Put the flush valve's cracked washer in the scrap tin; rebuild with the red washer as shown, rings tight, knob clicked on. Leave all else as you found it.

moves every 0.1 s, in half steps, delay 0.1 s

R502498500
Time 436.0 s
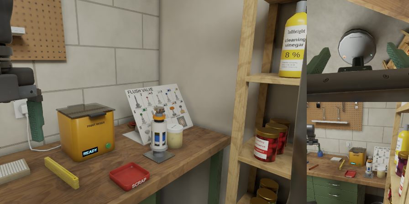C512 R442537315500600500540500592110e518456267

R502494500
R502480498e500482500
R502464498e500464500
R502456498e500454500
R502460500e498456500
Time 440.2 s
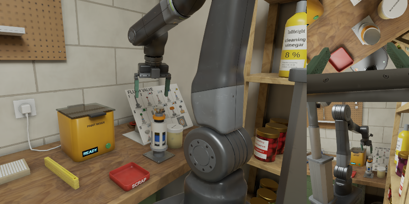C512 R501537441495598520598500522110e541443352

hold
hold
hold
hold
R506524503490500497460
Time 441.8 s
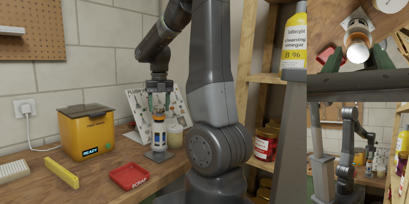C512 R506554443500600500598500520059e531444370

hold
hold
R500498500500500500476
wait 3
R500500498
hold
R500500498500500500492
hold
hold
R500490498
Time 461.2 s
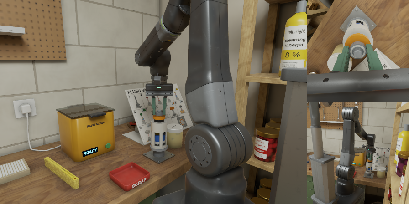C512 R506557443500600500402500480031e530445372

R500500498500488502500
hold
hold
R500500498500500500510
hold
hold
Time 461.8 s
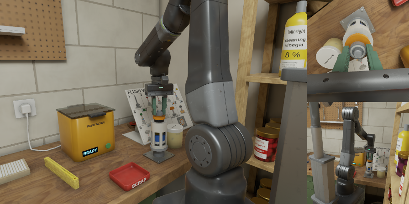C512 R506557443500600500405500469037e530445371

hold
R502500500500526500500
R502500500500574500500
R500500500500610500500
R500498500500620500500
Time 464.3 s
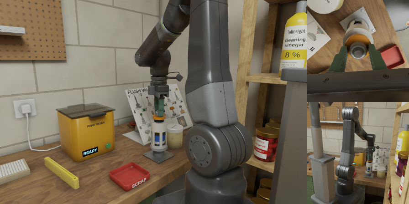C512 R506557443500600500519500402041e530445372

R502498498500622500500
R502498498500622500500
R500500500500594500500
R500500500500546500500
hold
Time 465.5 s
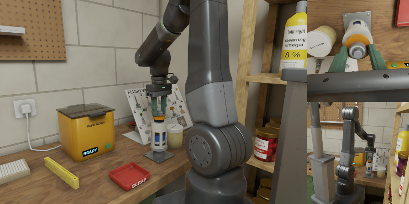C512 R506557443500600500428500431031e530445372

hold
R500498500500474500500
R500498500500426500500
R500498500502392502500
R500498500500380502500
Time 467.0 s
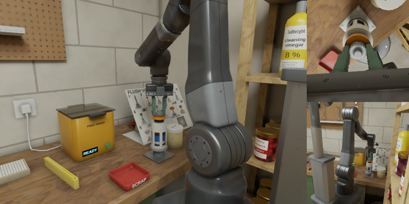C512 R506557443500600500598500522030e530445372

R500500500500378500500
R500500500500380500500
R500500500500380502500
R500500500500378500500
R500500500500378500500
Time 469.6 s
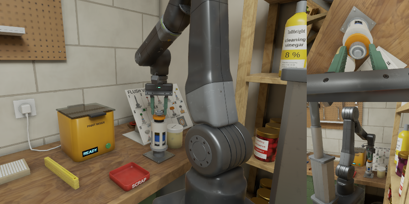C512 R506557443500600500405500532041e530445371

R500500500500612500500
R500500500500610500500
R502498500500610500500
R502498498500612500500
R500500498500612500500
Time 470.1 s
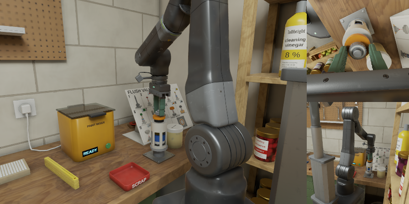C512 R506557443500600500468500595041e530445371

R500500498500586500500
R500500500500542500500
R500498500500512500500
hold
hold
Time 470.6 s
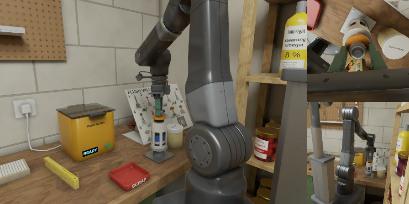C512 R506557443500600500518500598041e530445371

R502500498500500500480
hold
hold
hold
hold
hold
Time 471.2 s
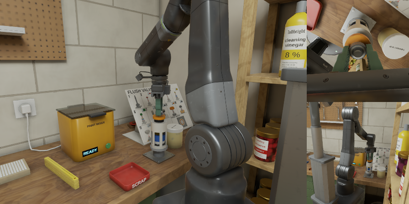C512 R506557443500600500518500598031e530445371

R500498498500474500500
R500498500500430500500
R500498500500400500500
R500498500500390500500
R500496498500388500500
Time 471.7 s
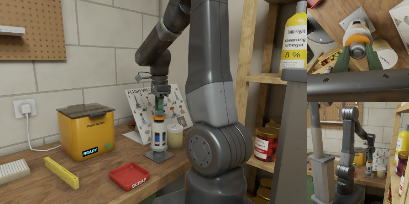C512 R506557443500600500456500590031e530445371

R500496498500388500500
R500496498500390500500
R500496498500390500500
R500496498500388500500
R500496498500388500500
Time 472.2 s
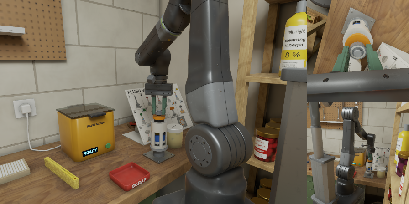C512 R506556443500600500400500509031e530445371

R500498500500414500500
R500498500500456500500
hold
hold
hold
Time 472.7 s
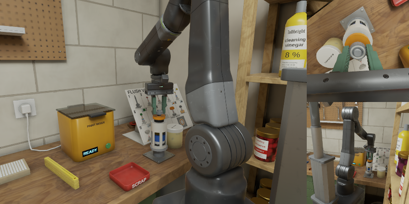C512 R506556443500600500405500469031e530445371

R502482498
R502464498500502500500
R499454492500512500500
R496460482500526500500
R489486465500552500500
R485518452500576500500
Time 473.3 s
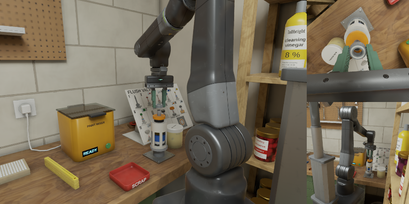C512 R506548441500600500402500478031e533444365

R483544446500588500500
R482564444500588500500
R483586446500586502500
R485604450500582502500
R486616457498570500500
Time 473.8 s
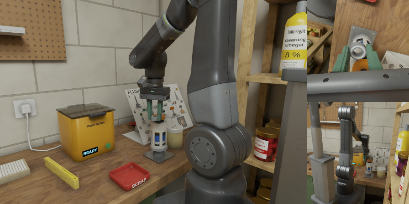C512 R501561428500600501414500551031e533444364

R489622465498556500500
R493626475500542502500
R496620482502528502500
R499596490500514500500
R499568496500506500500
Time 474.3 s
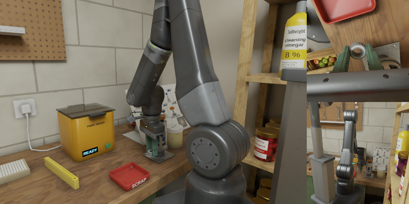C512 R499594419500600500447500585031e511451383

R502542500
R502524500
R502510498
hold
hold
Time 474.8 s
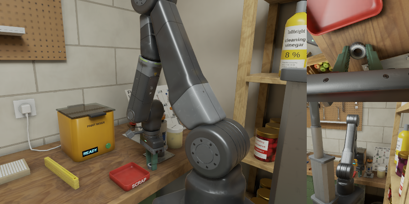C512 R498605419500600500450500586031e501458393

hold
R500500500500500500516
hold
hold
hold
hold
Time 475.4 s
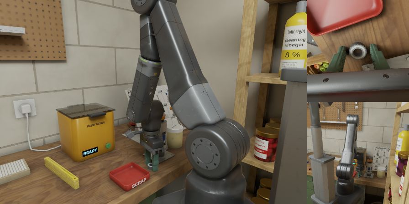C512 R498605419500600500450500586047e501458393

hold
R502472500500500500522
R502442500
R504410501500506500500
R505390505500510500500
R503376510500518500500
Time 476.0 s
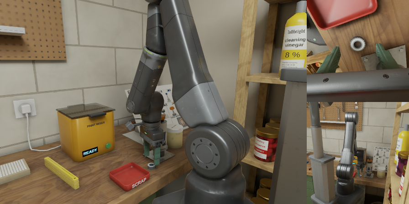C512 R499594419500600500451500587069e511451384

R506374513500526500500
R507376521500534500500
R510378527500544500500
R511382535498560500500
R514390545498572500500
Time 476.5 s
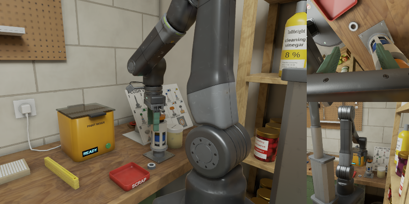C512 R501558425499600501481499598069e537443359

R515414552500582498500
R515444554500588498500
R515486554498590498500
R517526552500586500500
R514564541500566500500
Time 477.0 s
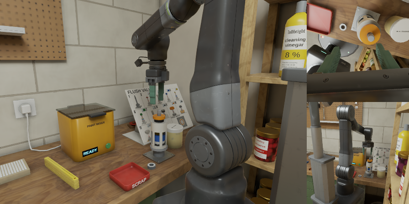C512 R505543438500600500555500583069e535443363

R507584525500542500500
R504576512500520500500
R502552502
R502524498502500500500
R500506498
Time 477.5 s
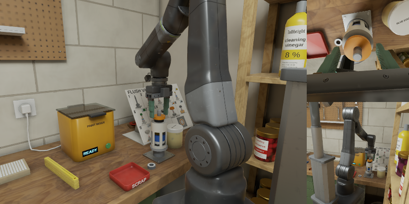C512 R506561443500600499576501565069e529445374

hold
hold
R502500498500500500477
hold
hold
R500498500
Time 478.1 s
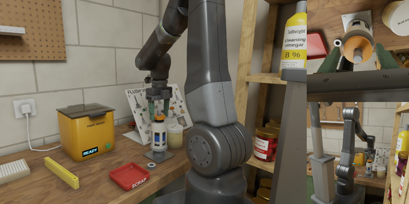C512 R506561443500600500576500565069e529445373

hold
hold
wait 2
R500482498500500500490
R500462498
R500444500
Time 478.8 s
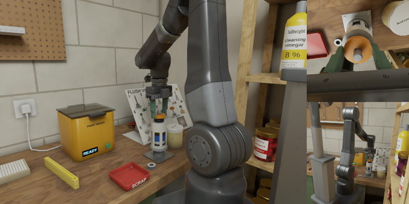C512 R506557443500600500576500565053e530445371

R496440499
R476454487500506500500
R450476476500512500500
R420508464500520500500
R401534455500524500500
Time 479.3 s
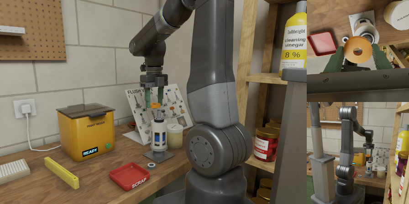C512 R496549438500600500581500558053e531444366

R395558452500526500500
R401572455498524502500
R412588460498522502500
R422598464500520502500
R435608468500516502500
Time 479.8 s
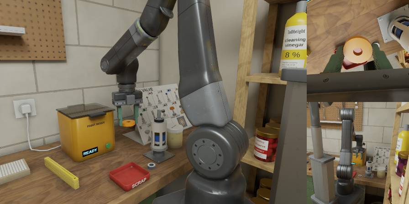C512 R471569427501600500592499540053e514448374

R446614475500514502500
R459620481500510502500
R474618485500508502500
R489596491
R497570496
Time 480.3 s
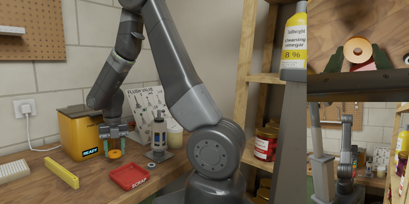C512 R461598423501600500595499532053e490460385

R502542500
R502524500
R502510500
hold
hold
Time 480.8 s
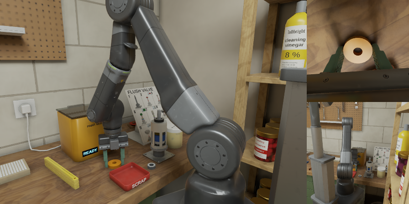C512 R461605423500600500595500532053e485464388

hold
R504500499500500500516
hold
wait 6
R502472500500502500483
R506442501500510500500
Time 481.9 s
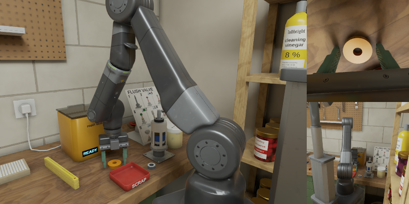C512 R461605423500600500595500532069e485464388

R523414509500538500500
R543400516500568500500
R554396523500586500500
R558402524500594500500
R560410524500598500500
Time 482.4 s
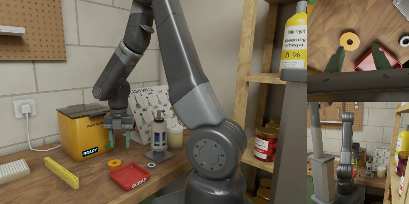C512 R470581427500600500598500480052e509450379

R560416524500600500500
R558422526500600500500
R558428526500600498500
R558434524500600498500
R558440524500600500500
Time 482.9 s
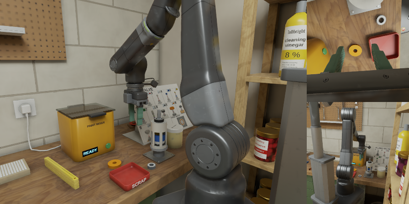C512 R485559433500600500543500410052e526445370

R558450524500598500500
R558460526500598498500
R558478526500598498500
R556500525500596498500
R545536518500576500500
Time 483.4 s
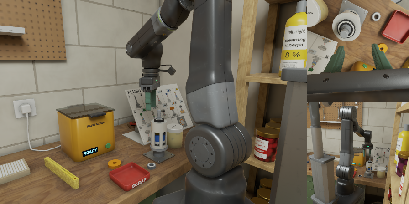C512 R501549440499600500454500411052e532444367

R530568512500552500500
R515572506500526498500
R505554503502508498500
R500528500
hold
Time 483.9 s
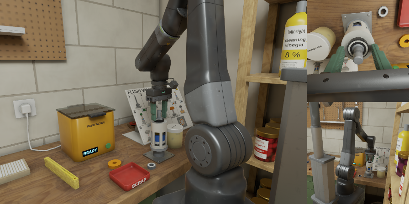C512 R506564443500600500428500431052e527446376

hold
hold
R500500498500500500480
hold
hold
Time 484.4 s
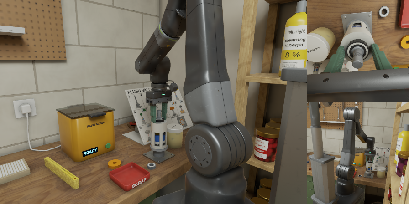C512 R506564443500600500428500431052e527446376

hold
hold
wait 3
R500498500500450500500
R500498500500400500500
R500498500500380500500
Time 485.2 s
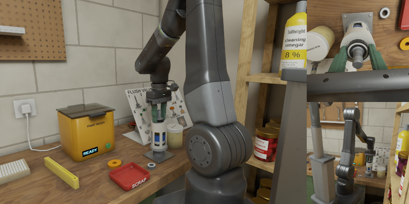C512 R506564443500600500438500422041e527446376

R500498500500380500500
R500498500500378500500
R500498500500378500500
R500498500500378500500
R500498500500378500500
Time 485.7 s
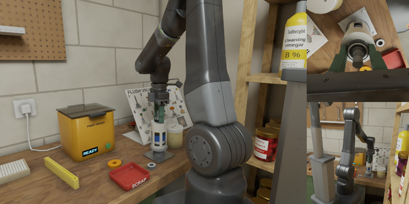C512 R506564443500600500553500415041e527446375

R500498500500380500500
R500498500500380500500
R500498500500378500500
R500498500500378500500
R500498500500378500500
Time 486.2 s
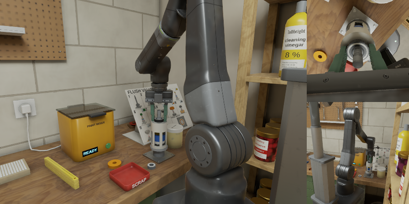C512 R506564443500600500599500511041e528446375

R500498500500378500500
R500498500500378500500
R500498500500378500500
R500498500500378500500
R500498500500380500500
